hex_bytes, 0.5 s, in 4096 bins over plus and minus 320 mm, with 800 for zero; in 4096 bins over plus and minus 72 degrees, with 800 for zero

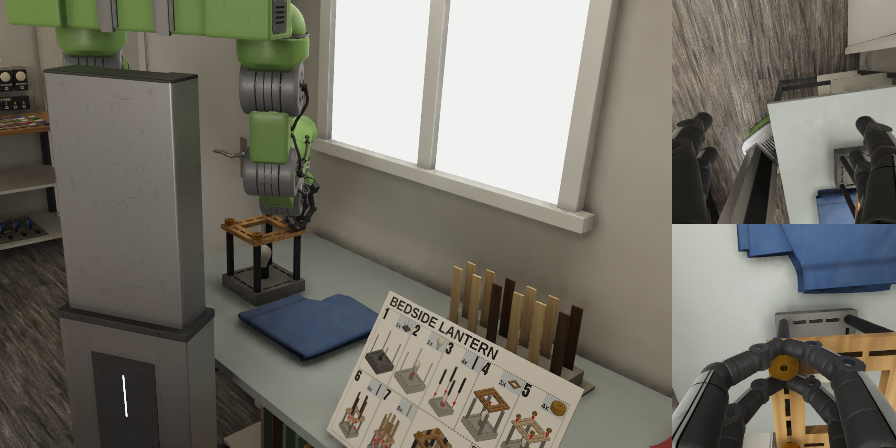R -83 621 1710, 0 100 0, -78 0 -62, 0, tips 19 -6 146, 18 6 145, -18 7 146, -18 -5 146. L -592 486 1822, 1 100 0, 85 0 52, 126, tips 18 74 147, 18 -74 147, -18 -74 147, -18 74 147. Base. Camera 826, 1 34 94, 100 -4 0

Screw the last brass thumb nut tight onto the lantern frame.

800802802803802E3DFFF800800800800800800800800800800800800800800800800800800000800800800800800800800800800800800800800800800
